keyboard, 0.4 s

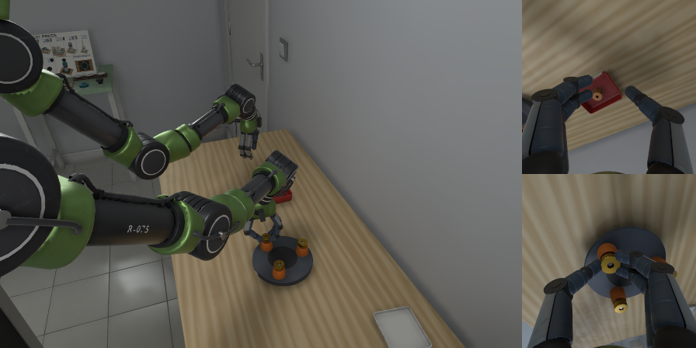R -2 752 744, 13 99 1, 97 -13 19, 15, tips 0 -17 144, 12 16 145, -12 15 145. L -49 668 1085, 0 100 0, 34 0 94, 45, tips 0 32 145, 12 -31 146, -12 -31 147. Base. Camera 817, -1 58 82, 100 2 0

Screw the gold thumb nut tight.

R> w1 e51 x15
